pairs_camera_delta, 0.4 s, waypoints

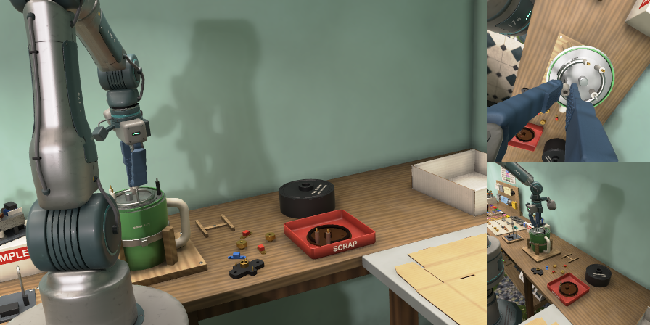R -241 42 1435, 9 94 32, -45 -25 86, 12. Camera 681, -10 -95 -31

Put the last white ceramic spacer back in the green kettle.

position x=+1 y=+4 z=+2 grip=-4
